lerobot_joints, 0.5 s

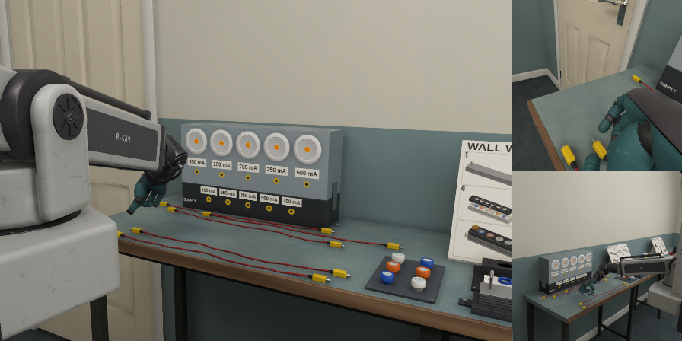R joints -22 77 9 45 -54 -29, 501 332 891, -33 37 -87, 75 66 -1, 13, tips 17 25 104, 17 70 105, 6 37 87, -8 31 78, -19 33 70. Torso joints 672. Base. Camera -220 -567 1205, 81 56 -18, 57 -82 1
{"j1.pos": -21.5, "j2.pos": 76.6, "j3.pos": 8.9, "j4.pos": 44.7, "j5.pos": -54.4, "j6.pos": -29.1, "grip.pos": 14, "thumb_x.pos": 17.1, "thumb_y.pos": 25.0, "thumb_z.pos": 103.7, "index_x.pos": 17.4, "index_y.pos": 70.2, "index_z.pos": 105.4, "middle_x.pos": 6.4, "middle_y.pos": 36.7, "middle_z.pos": 86.9, "ring_x.pos": -8.5, "ring_y.pos": 31.3, "ring_z.pos": 78.2, "little_x.pos": -18.5, "little_y.pos": 32.6, "little_z.pos": 70.5, "t1.pos": 671.7, "forward.pos": 0.0, "left.pos": 0.0, "turn_left.pos": 0.0}

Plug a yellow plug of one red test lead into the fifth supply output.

{"j1.pos": -25.8, "j2.pos": 71.1, "j3.pos": 5.2, "j4.pos": 47.1, "j5.pos": -47.5, "j6.pos": -30.5, "grip.pos": 14, "thumb_x.pos": 17.0, "thumb_y.pos": 24.9, "thumb_z.pos": 103.8, "index_x.pos": 17.4, "index_y.pos": 70.4, "index_z.pos": 105.4, "middle_x.pos": 6.4, "middle_y.pos": 36.7, "middle_z.pos": 87.0, "ring_x.pos": -8.5, "ring_y.pos": 31.1, "ring_z.pos": 77.5, "little_x.pos": -18.1, "little_y.pos": 32.9, "little_z.pos": 70.9, "t1.pos": 671.8, "forward.pos": 0.0, "left.pos": -0.2, "turn_left.pos": 0.0}
